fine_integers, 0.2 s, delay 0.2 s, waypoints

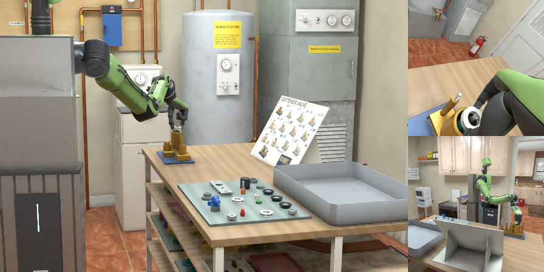R 636 -476 957, -1 1 -100, 63 -78 -1, 22, tips 15 21 124, 15 71 125, 7 44 66, -10 41 59. Base. Camera -1992 -330 1401, 98 -10 -18, -10 -100 0
63560,-47566,95741,-29537,-10425,103,2196,1477,2058,12442,1481,7076,12538,674,4430,6642,-1002,4142,5942,0,0,0

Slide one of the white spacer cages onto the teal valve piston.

63518,-47549,95383,-29693,-10345,125,701,1516,2654,12370,1502,6486,12420,675,4434,6636,-1000,4145,5934,3,0,-1
